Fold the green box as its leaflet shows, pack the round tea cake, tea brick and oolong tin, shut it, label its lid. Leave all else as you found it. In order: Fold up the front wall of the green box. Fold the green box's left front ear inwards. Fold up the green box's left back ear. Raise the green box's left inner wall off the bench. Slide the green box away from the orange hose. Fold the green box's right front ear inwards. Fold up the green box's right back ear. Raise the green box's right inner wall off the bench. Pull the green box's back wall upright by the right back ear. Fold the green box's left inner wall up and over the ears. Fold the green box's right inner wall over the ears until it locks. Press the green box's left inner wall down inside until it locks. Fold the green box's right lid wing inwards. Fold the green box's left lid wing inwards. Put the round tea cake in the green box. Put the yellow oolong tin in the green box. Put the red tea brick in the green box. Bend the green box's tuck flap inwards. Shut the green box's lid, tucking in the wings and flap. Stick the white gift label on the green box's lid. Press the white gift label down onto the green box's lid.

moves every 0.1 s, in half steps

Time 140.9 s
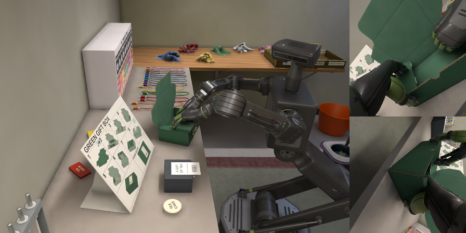C529 R517698596438571534469517406005t514538622i520558623m505558622r487562620l473565609e597671660 L517686547470595500590528468078t515501624i521409625m505405625r489411620l473411609e551614469

hold
Rr500499500
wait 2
R496534491r500499500
R496538491
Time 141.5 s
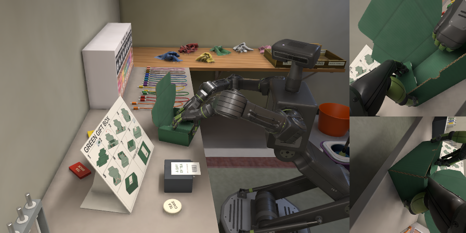C529 R517698596437570534469518407005t514538622i520558623m505558622r487561620l473565609e597671660 L517686547470596500590528468078t515501624i521409625m505405625r489411620l473411609e551614469

R496540491
R498542492r500499500
hold
hold
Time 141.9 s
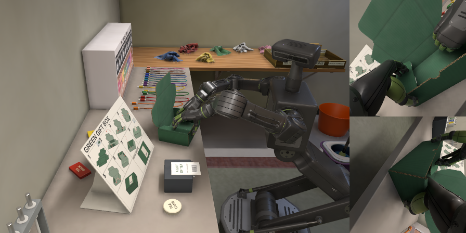C529 R517698596437570534469518407005t513538622i520558623m505558622r487560620l473565609e597671660 L517686547470596500590528468078t515501624i521409625m505405625r489411620l473411609e551614469

Rr500499500
hold
hold
hold
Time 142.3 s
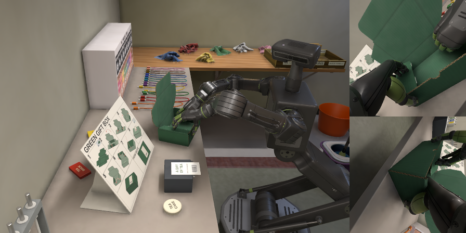C529 R517698596437570535469518407005t513538622i520558623m505558622r487559620l473565609e597671659 L517686547470596500590528468078t515501624i521409625m505405625r489411620l473411609e551614469

hold
hold
hold
hold
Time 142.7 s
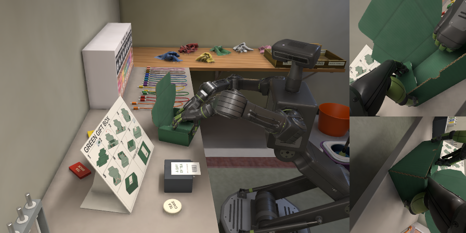C529 R517698596437570535469518407005t513538622i520558623m505558622r487559620l473565609e597671659 L517686547470596500590528468078t515501624i521409625m505405625r489411620l473411609e551614469

hold
Rt505524490i500496498m500501500r500501501
R496542491t504518494i500500499m500502501
Rt504514496i501502500m499503501r500502501
